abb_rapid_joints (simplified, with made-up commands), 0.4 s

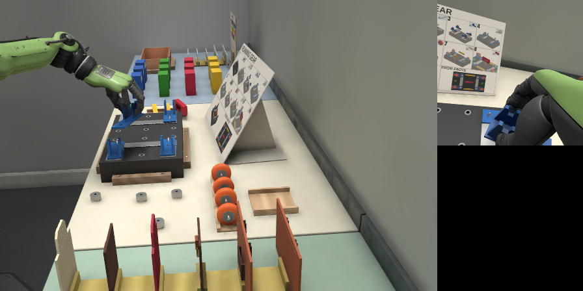R joints -16 48 107 -65 96, 435 -468 169, 34 -1 -94, 40 -90 15, 28, tips 15 25 124, 24 69 125, 7 68 125, -10 43 55. Torso joints 836. Base. Camera -275 -1451 566, 67 63 -39, 68 -74 -3
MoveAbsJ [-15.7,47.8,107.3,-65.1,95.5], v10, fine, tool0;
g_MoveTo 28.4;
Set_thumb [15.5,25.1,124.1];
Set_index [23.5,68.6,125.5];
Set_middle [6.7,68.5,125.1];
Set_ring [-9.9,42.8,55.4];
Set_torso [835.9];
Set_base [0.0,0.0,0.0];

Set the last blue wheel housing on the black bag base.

MoveAbsJ [-15.4,47.5,106.9,-64.9,95.1], v200, fine, tool0;
g_MoveTo 13.7;
Set_thumb [15.9,34.2,122.0];
Set_index [23.0,64.1,124.6];
Set_middle [6.5,63.7,123.4];
Set_ring [-9.8,42.4,55.7];
Set_base [-59.1,-4.6,9.2];
